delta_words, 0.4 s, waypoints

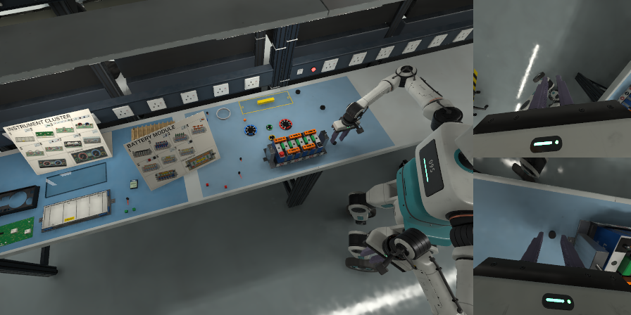R 538 1211 778, -1 100 0, -96 -1 -27, 46. L 434 940 118, 0 100 0, -76 0 65, 22. Base. Camera 2004, -3 87 48, 100 3 0

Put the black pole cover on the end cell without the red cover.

R left 1 down 27 near 1 tipaway 0 L right 0 B500500500
